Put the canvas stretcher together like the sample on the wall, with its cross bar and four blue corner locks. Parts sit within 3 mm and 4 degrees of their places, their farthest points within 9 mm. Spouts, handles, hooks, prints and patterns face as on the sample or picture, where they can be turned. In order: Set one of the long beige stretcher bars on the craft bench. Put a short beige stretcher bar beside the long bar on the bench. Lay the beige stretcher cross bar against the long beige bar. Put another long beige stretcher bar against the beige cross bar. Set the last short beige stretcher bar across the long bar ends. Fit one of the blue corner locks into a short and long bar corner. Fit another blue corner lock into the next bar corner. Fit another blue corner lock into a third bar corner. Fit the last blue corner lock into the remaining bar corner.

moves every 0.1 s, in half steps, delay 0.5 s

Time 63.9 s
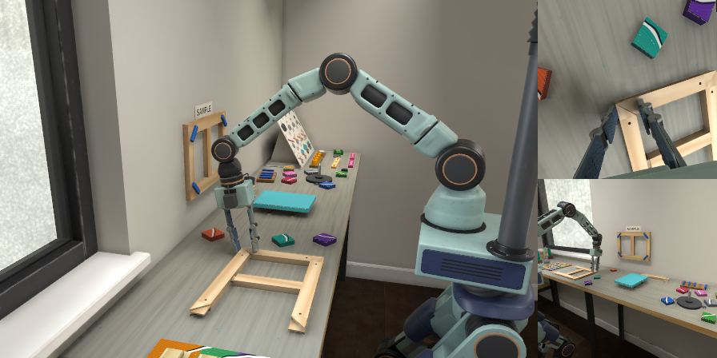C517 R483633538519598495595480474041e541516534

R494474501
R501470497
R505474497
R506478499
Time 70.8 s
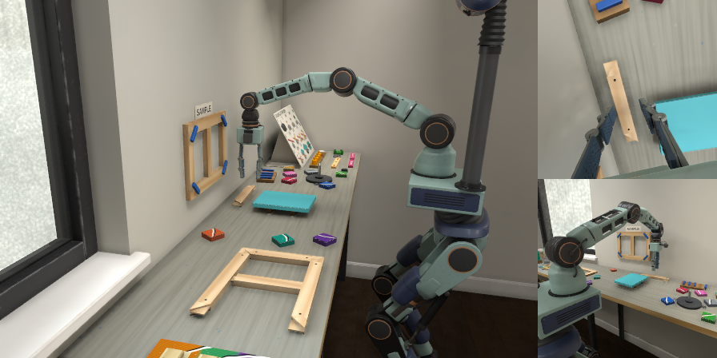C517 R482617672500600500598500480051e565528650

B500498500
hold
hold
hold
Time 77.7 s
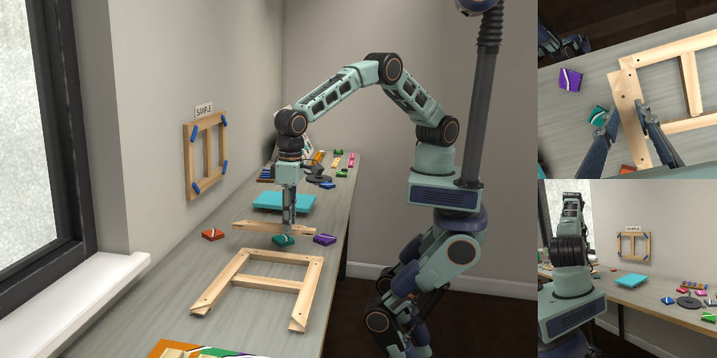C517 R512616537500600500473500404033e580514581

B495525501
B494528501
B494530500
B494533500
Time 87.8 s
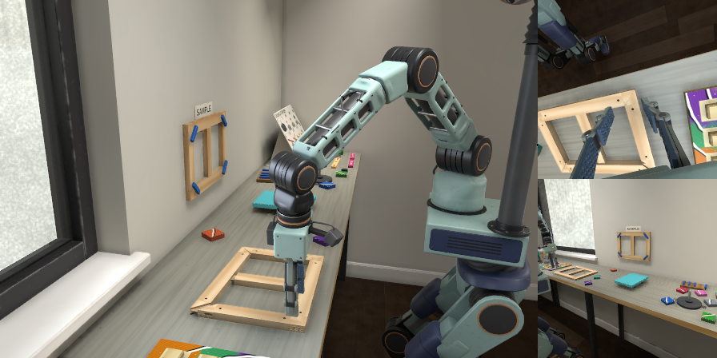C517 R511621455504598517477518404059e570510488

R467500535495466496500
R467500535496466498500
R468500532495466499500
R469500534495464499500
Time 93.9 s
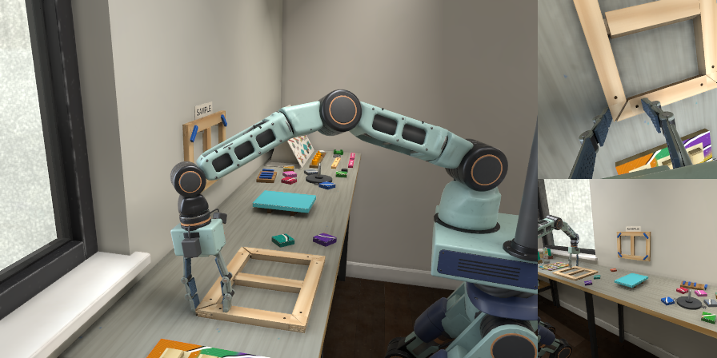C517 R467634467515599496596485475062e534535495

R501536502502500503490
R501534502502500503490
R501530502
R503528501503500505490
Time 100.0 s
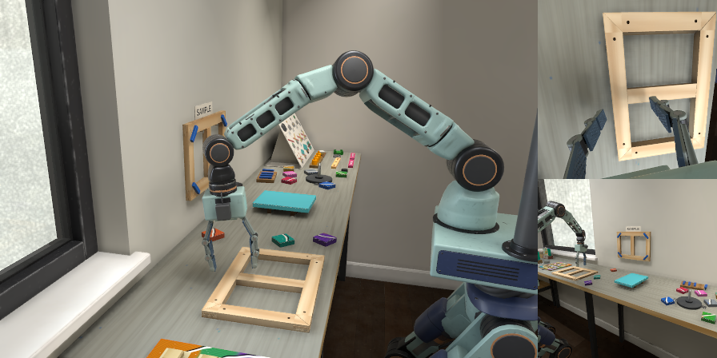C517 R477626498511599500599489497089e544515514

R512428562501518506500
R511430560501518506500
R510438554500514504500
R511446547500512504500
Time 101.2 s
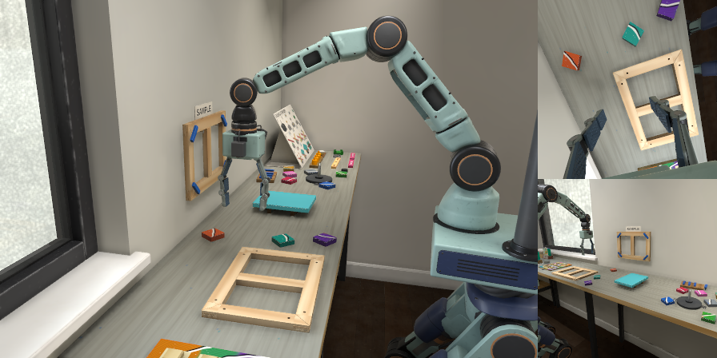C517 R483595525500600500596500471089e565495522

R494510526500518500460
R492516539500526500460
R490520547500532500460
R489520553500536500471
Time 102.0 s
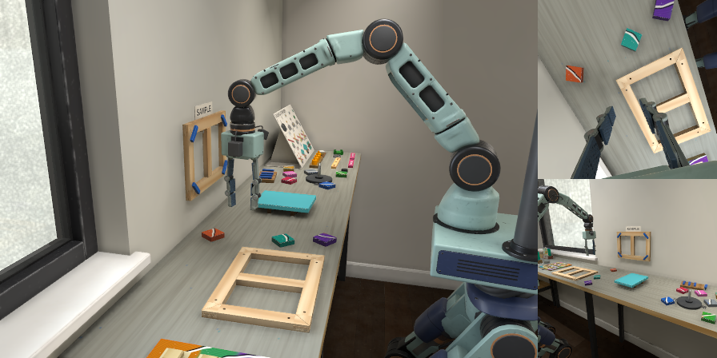C517 R482598532500600500590500457046e563497524

R490522554500536500500
R490522554501536502500
R490520552501536502500
R490518552502536499500
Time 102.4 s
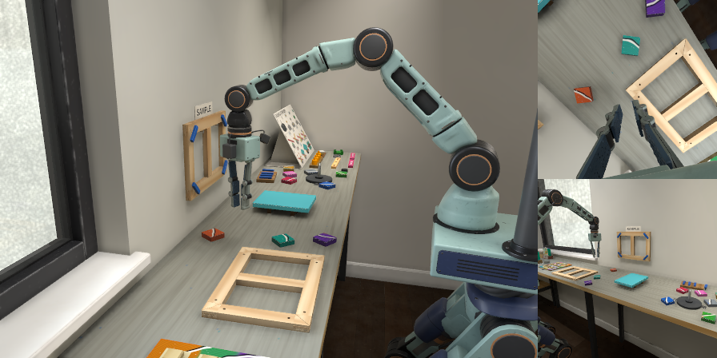C517 R479602544500600500575500434024e560501527

R490520554502536499500
R490522554500536500500
R490522554500536500500
R489520553500536500500
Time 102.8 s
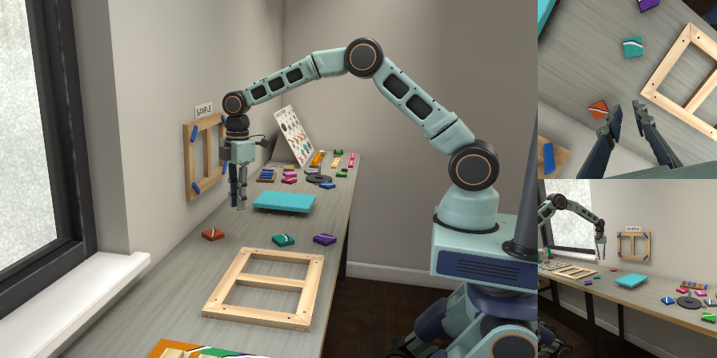C517 R477606555500600500554500416024e556506531

R488520551501536502500
R490520552501536502500
R492520551500534500500
R491518544500530500500
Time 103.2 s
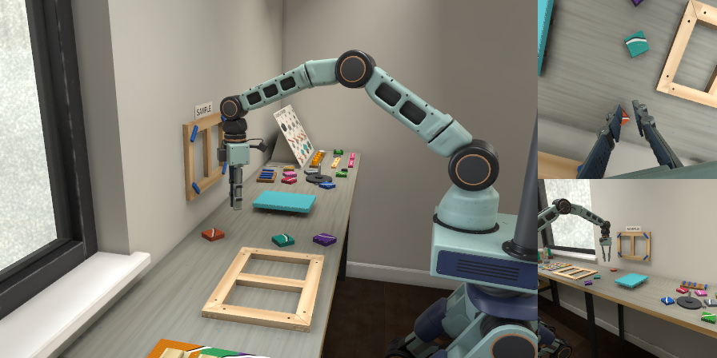C517 R475611567500600500529500404024e552513535

R495512531500520500500
R497506518503512501500
R498502508503506501500
R498502501500502500500
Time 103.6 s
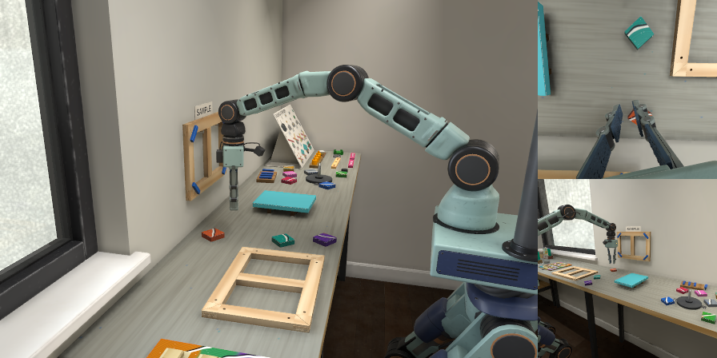C517 R473615578500600500502500400024e548521540

hold
hold
hold
B500498500
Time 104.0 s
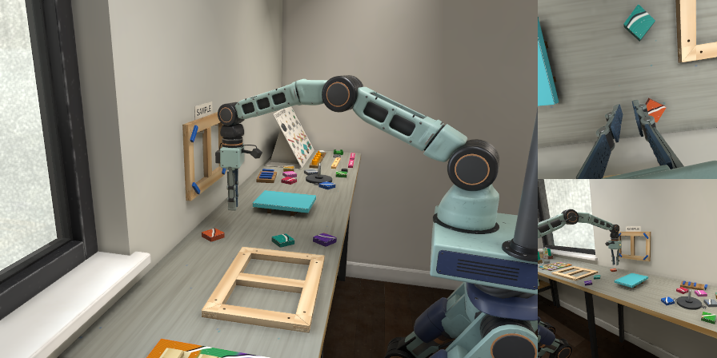C517 R471617584500600500488500401024e546528543

B501496500
B501494500
B501492500
B502489500
B503486500
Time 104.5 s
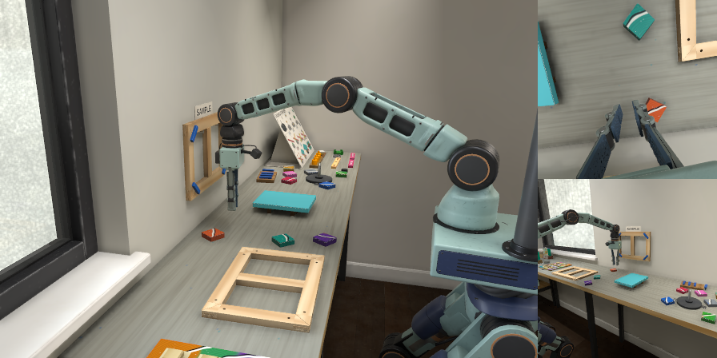C517 R471617584500600500488500401024e546529543

B503484500
B503482500
B503479500
B503477500
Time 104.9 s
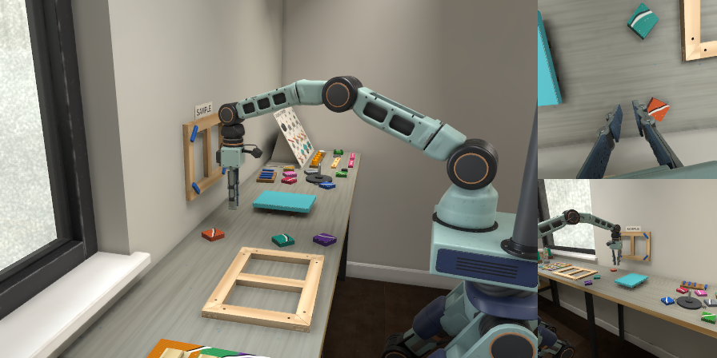C517 R472617587500600500488500401024e547529545

B504475501
B505473501
B505472500
B505470500
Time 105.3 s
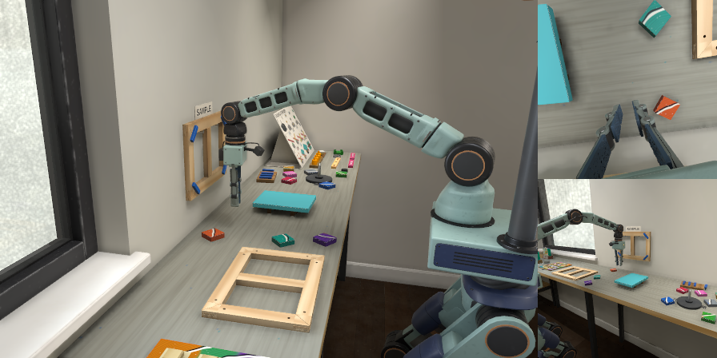C517 R473617594500600500488500401024e548529552

B505468500
B505467500
B506466500
B506464501
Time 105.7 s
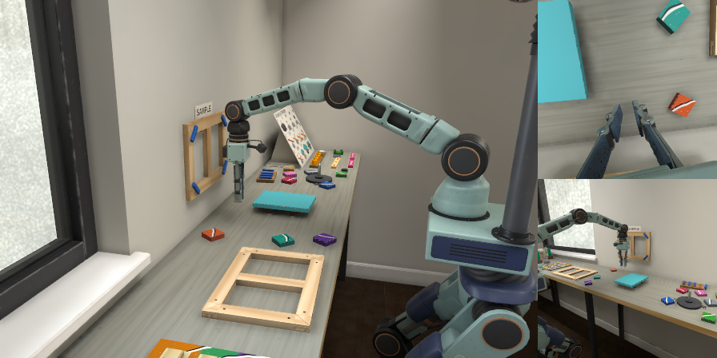C517 R475617605500600500488500401024e550529562

B506462501
B506462500
B507461500
B507460500
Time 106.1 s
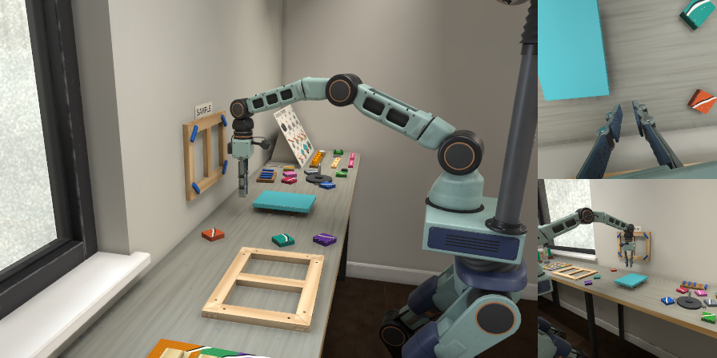C517 R478617619500600500488500401024e553529576

B507460500
B507460500
B507460501
B506460501
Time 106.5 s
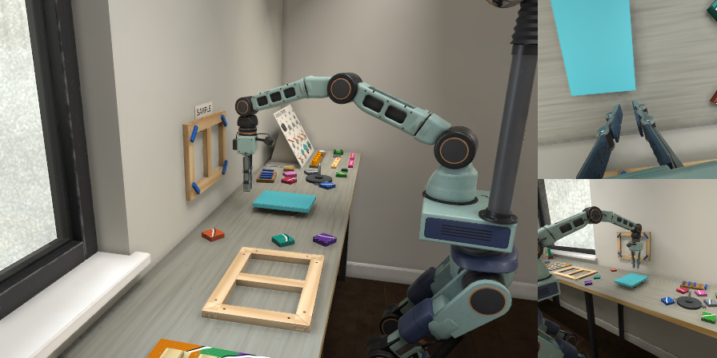C517 R482617635500600500488500401024e556529592

B506460500
B507460500
B507460500
B507461501
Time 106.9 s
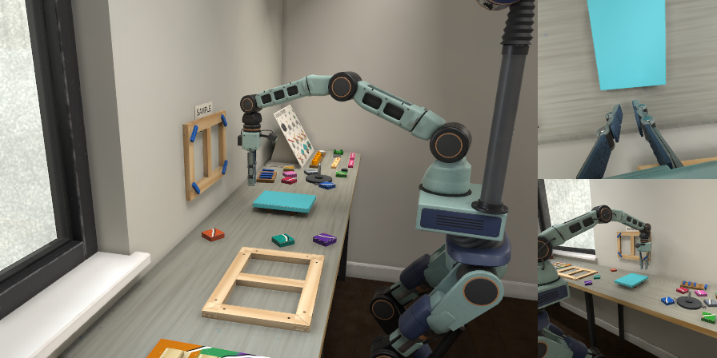C517 R485617654500600500488500401024e560529613

B506462501
B506464500
B506464500
B506466500
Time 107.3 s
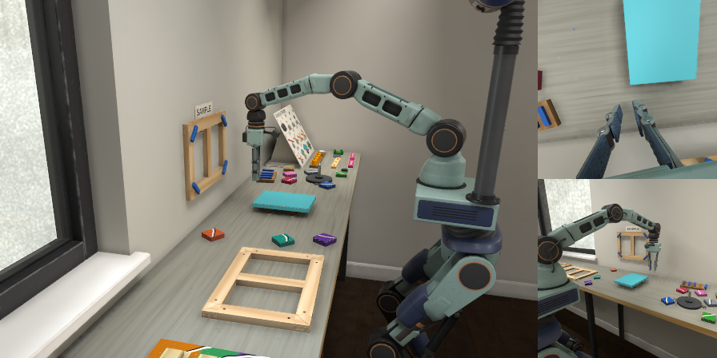C517 R488617669500600500488500401024e563529626

B505467500
B505469500
B505470501
B505471501
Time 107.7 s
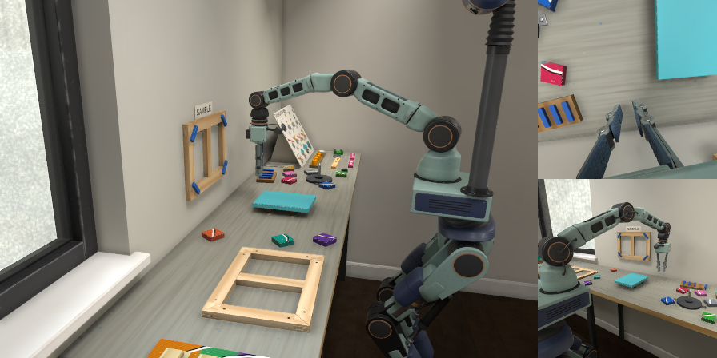C517 R492617685500600500488500401024e566529642

B504473500
B504476500
B504478500
B504480500
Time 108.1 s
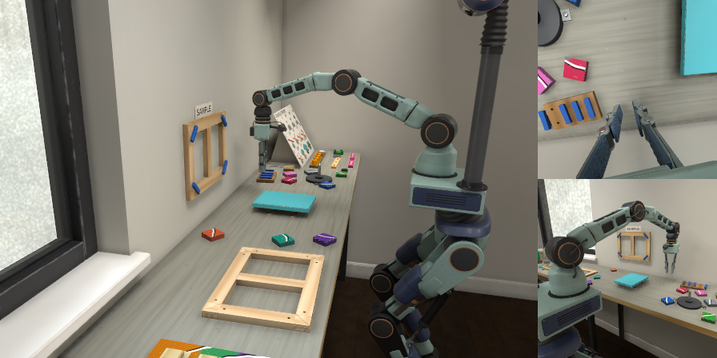C517 R494617699500600500488500401024e569529657

B503482500
B502485500
B502487500
B502489500
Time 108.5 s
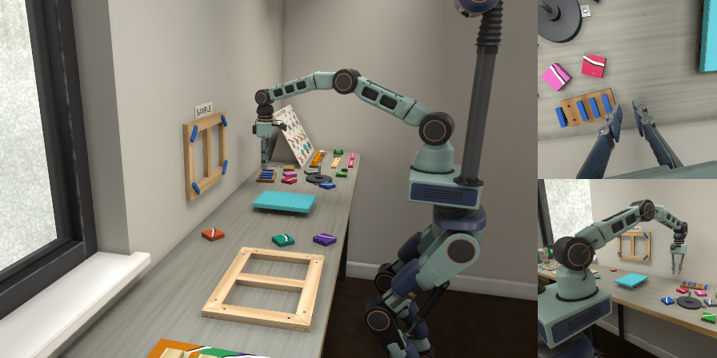C517 R496617710500600500489500401024e571529668

B501492500
B501495500
B501497500
hold
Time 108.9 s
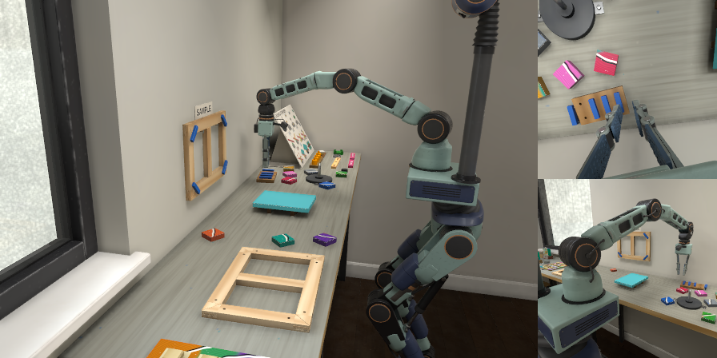C517 R498617717500600500489500401024e573529676

hold
hold
hold
hold
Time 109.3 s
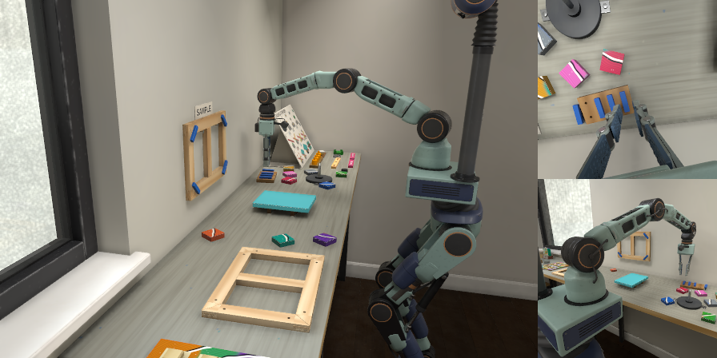C517 R499617720500600500489500401024e574529680

R498508501
R498520504500502500500
R497538506
R498550508500502500500
R497550506500502500500
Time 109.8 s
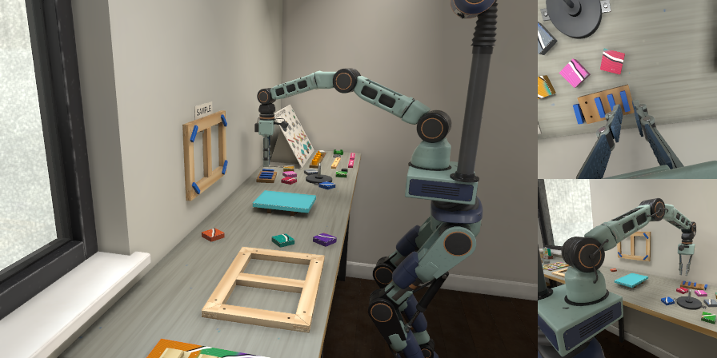C517 R498617721500600500489500401024e574529680

R496540505
R498530501
R500524500
R500512500
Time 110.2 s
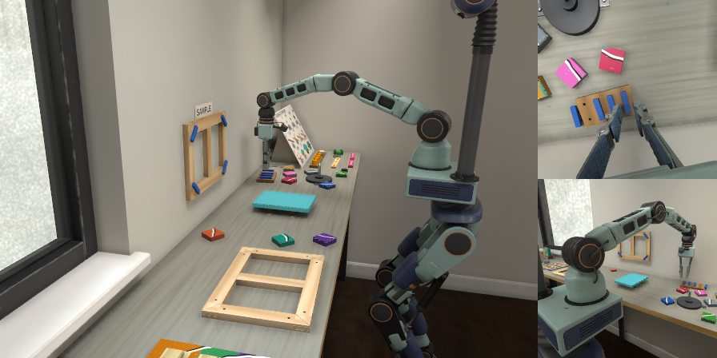C517 R498623721500600500488500401024e573531681

R500504500
R500500500500502500500
R500500500500502500483
hold
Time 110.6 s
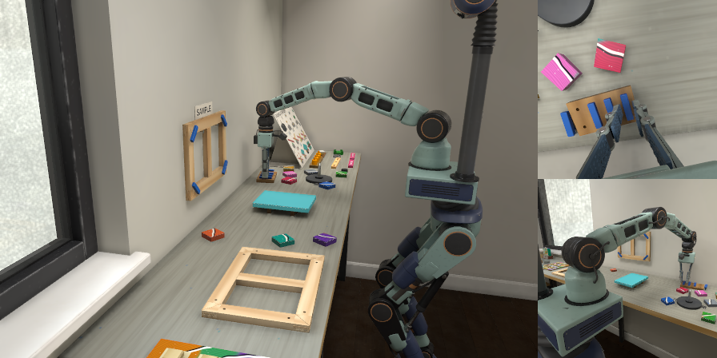C517 R497631722500600500487500401024e571537682

hold
hold
hold
hold
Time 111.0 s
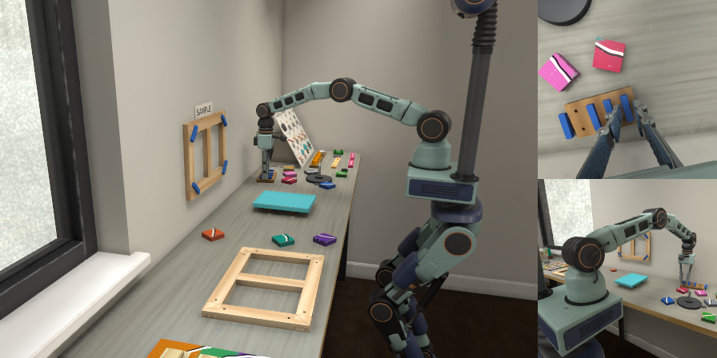C517 R497632722500600500486500401024e571537682

hold
hold
hold
hold
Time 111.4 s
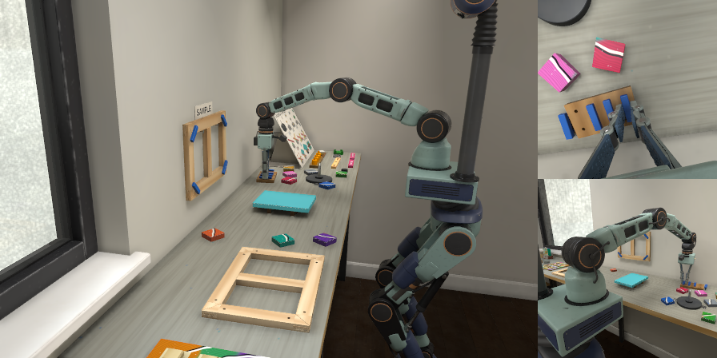C517 R497632722500600500486500401013e571537682

R500488500
R500474500
R500452500
R501438497
R504430475500502500500
R509432447500506500500
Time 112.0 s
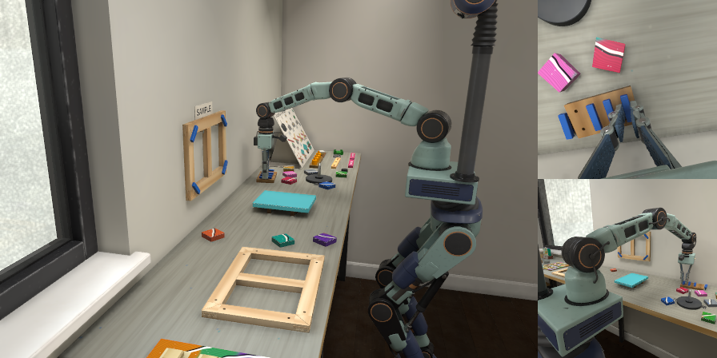C517 R497632722500600500486500401013e571537682

R512456420500510500500
R513482403499512498500
R516498394499514498500
R517500393499514498500
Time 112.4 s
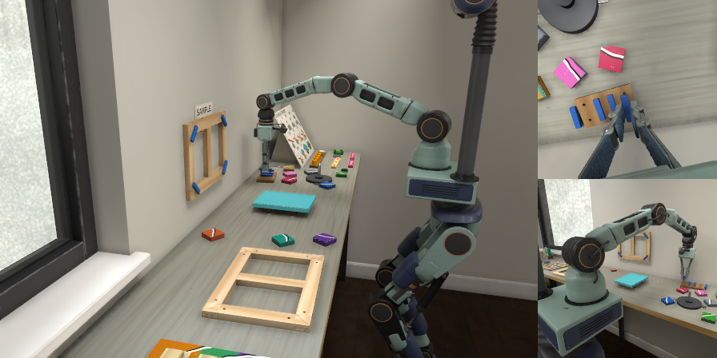C517 R498621722500600500486500401013e572533681

R518500395499514498500
R517498396499514498500
R516500394499514498500
R516500394500514500500
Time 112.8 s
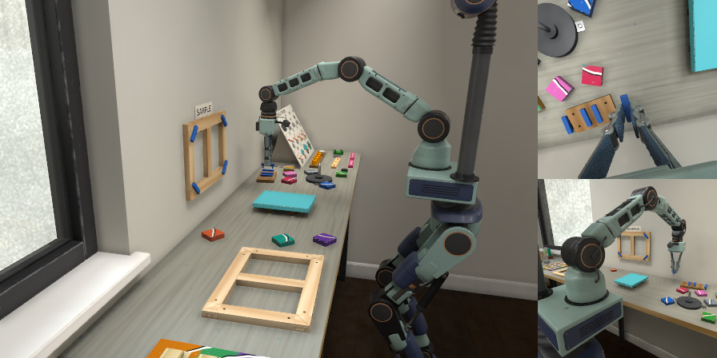C517 R500614703500600500478500402013e576518672

R517500396500514500500
R517498393499512498500
R517500396499512498500
R517500396499514498500
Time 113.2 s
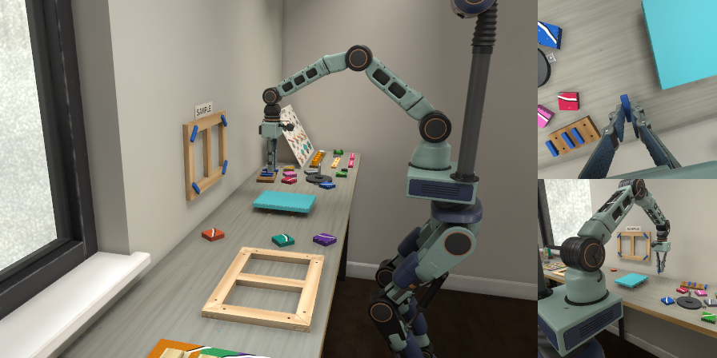C517 R504613681500600500468500405013e579507660

R517498396500514500500
R517500393500514500500
R517500393497514499500
R516500394497514499500
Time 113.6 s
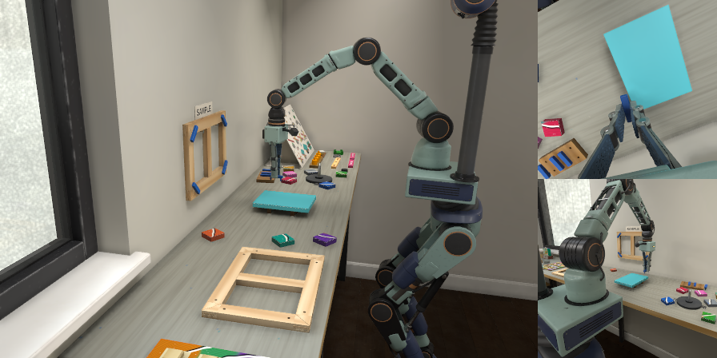C517 R507613658500600500458500409013e583502648

R516500394500514500500
R517500393500512500500
R517500393500512500500
R517500396499514498500
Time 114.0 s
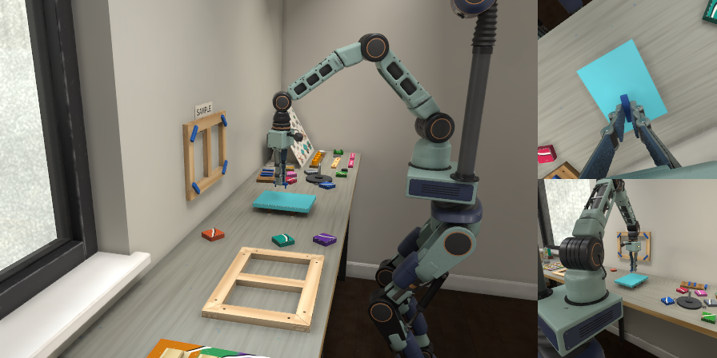C517 R511613632500600500448500415013e586498635

R517502396497514499500
R517500396498514501500
R518500395500514500500
R517500393500514500500
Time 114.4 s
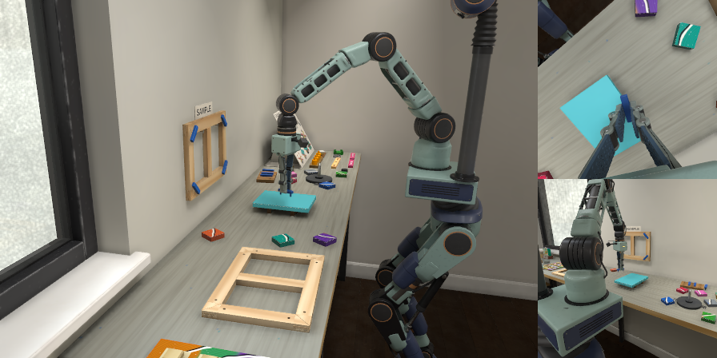C517 R514613612500600500440500420013e587498627

R517502393500514500500
R517500396498514501500
R517500396498512501500
R518500398499512498500
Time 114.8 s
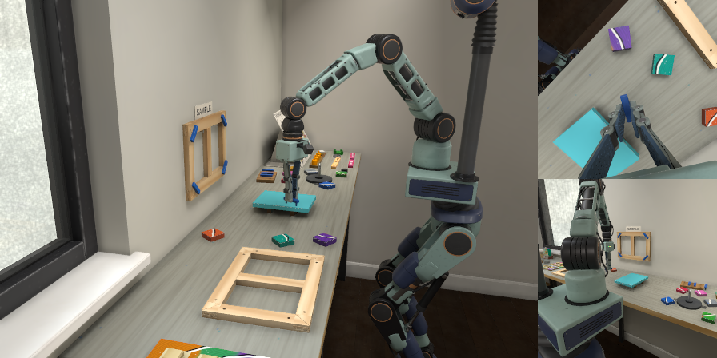C517 R518613590500600500432500426013e589500616

R518500395499514498500
R517502396498514501500
R517502396498514501500
R516504399500514500500
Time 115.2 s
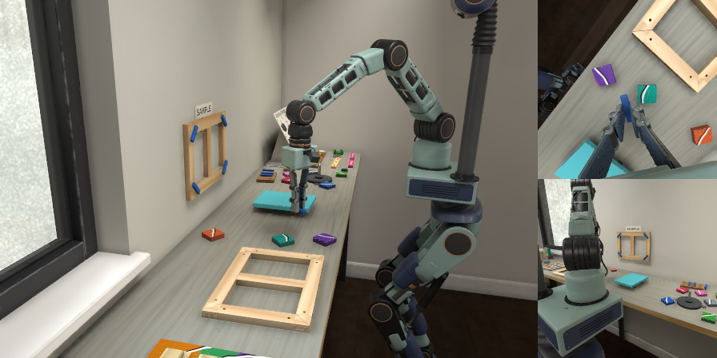C517 R521614566500600500425500434013e590504605

R514520411500512500500
R511536434498508501500
R504540463
R500532488
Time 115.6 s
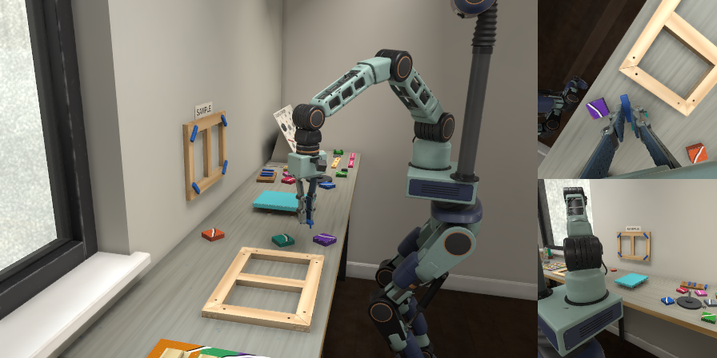C517 R525614544500600500419500442013e591512593

R500518500
hold
hold
R499508498
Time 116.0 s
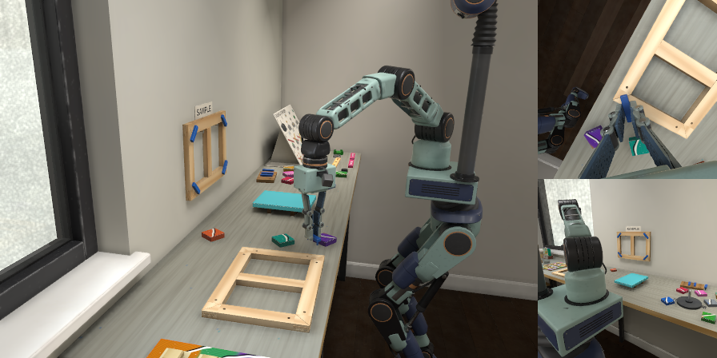C517 R528619527500600500414500448013e591524583

R499520494
R499524494
R500522496
R499520498
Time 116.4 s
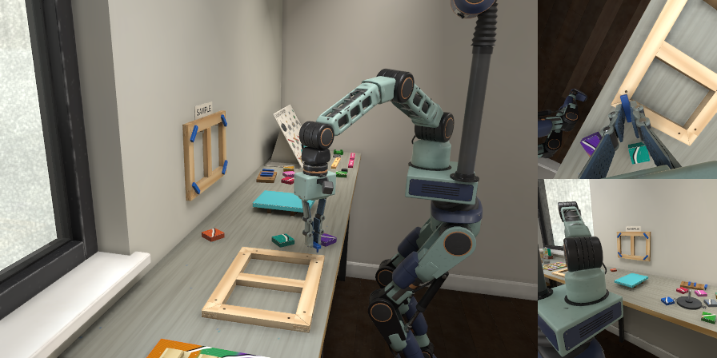C517 R528622526500600500414500448013e590526582

R499518498
R499518498
R500520500
R500522500
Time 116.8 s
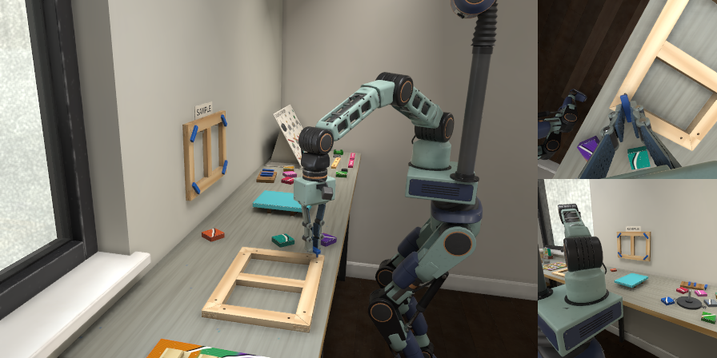C517 R527626525500600500414500448013e589528581

R501522502
R500518500
hold
R500510500
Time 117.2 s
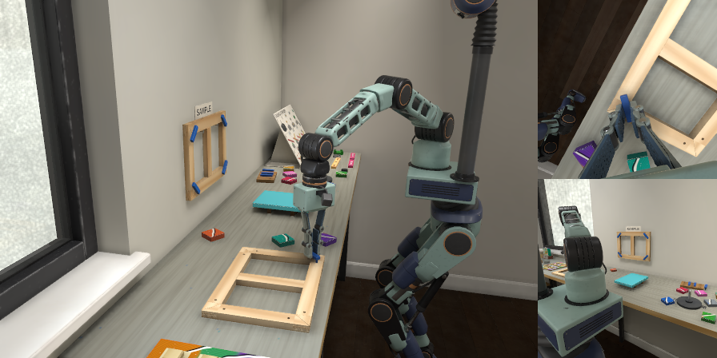C517 R527630525500600500414499448013e589531580

hold
R500512500
R500522500
R500532500
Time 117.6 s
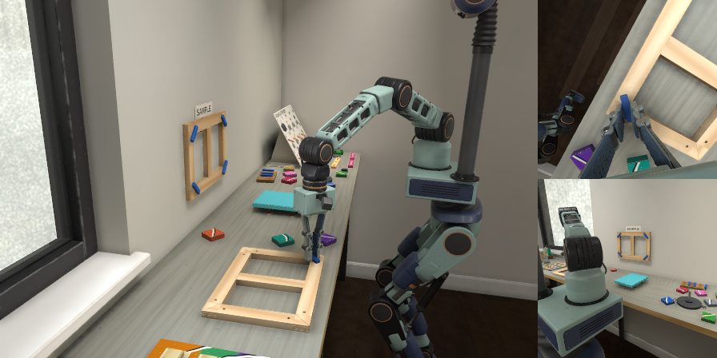C517 R527632525499600500414499448013e589532580

R501534502
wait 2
R500540500
R500546500
hold
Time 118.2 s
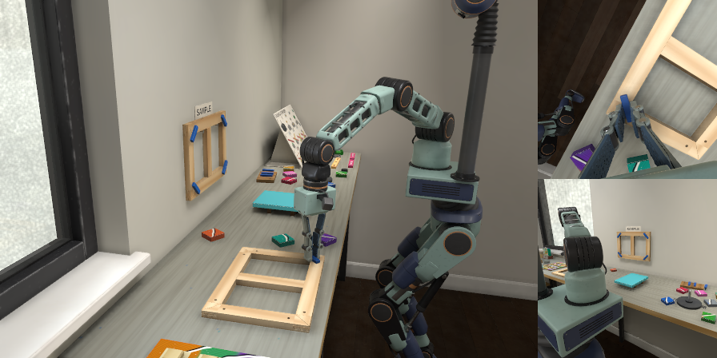C517 R527632525498600500414498448013e589532579

hold
R500520500
R500496500
R500492500
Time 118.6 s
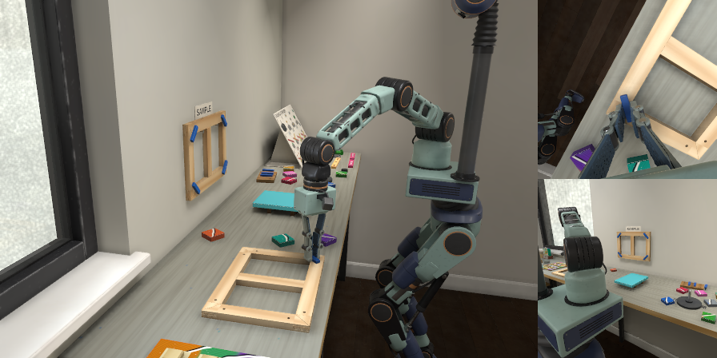C517 R527632525498600500414498448013e589532579

R500490500
hold
hold
R500508500
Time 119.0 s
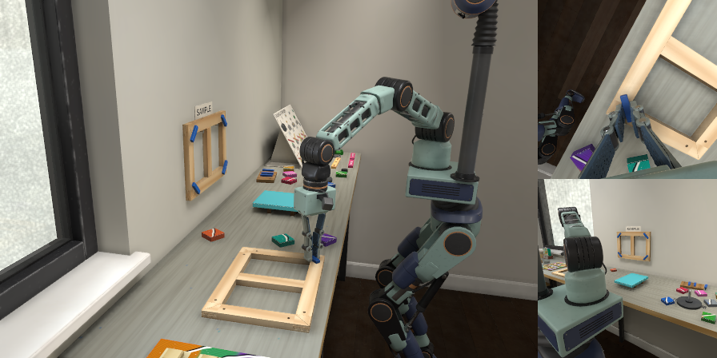C517 R527632525499600500414499448013e589532580

R500516500500500500511
R500508500
R500498500
R501484502
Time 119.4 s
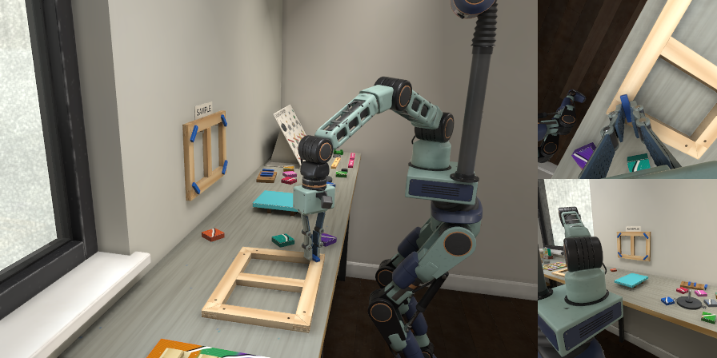C517 R527631525500600500414500448013e589531580

R501468502
R499446510
R495434524500498500500
R491444556500492500500
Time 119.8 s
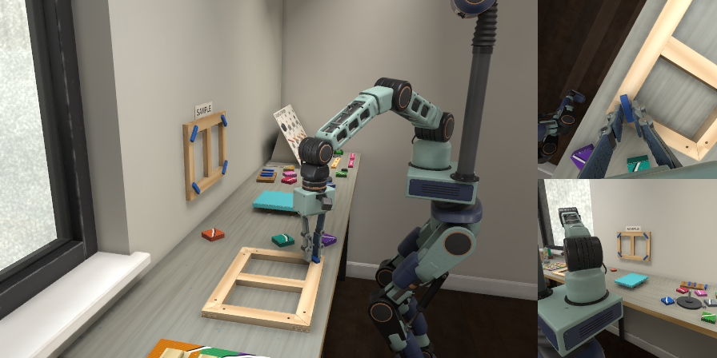C517 R527632525500600500414500448024e588532580

R488470588500488500500
R485490603500488500500
R484496606502488499500
R483500607502486499500
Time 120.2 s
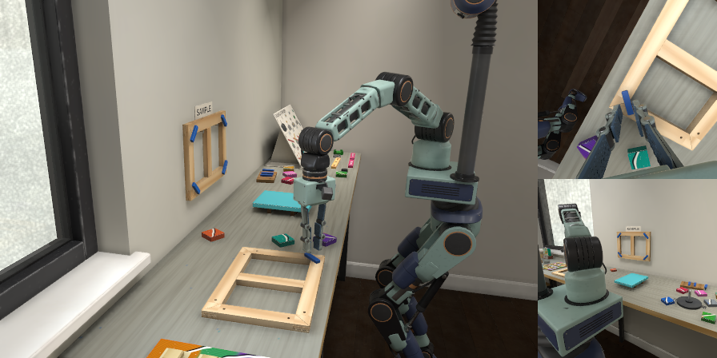C517 R527623526500600500414500448024e589528581

R483500607500486500500
R484500606500486500500
R484500606502486499500
R484500606502486499500
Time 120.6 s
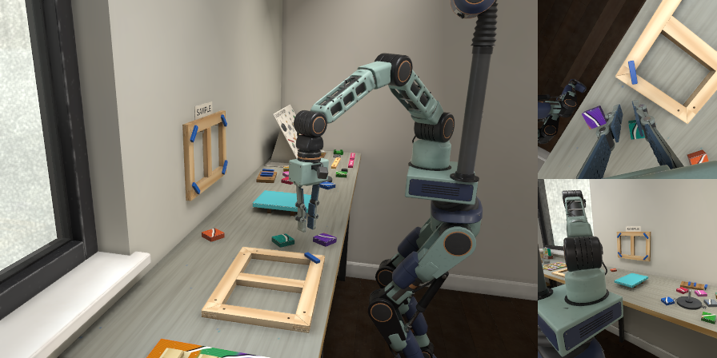C517 R524617545499600499419499442024e590515591

R484500606502488499500
R483500607500488500500
R483500607500486500500
R484500608500486500500
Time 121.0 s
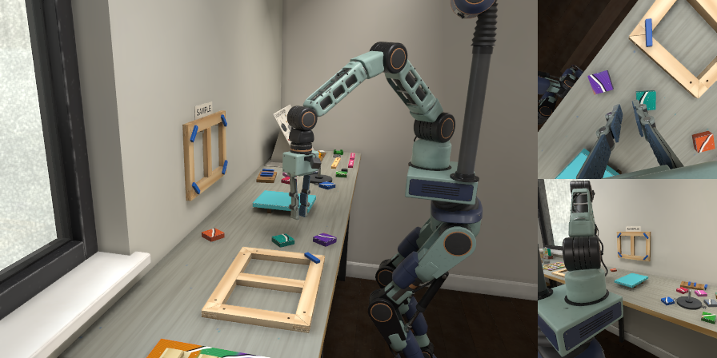C517 R521617568500600499426499433024e589506603

R484500606503486501500
R484500606503488501500
R483500604500488500500
R484500606500486500500
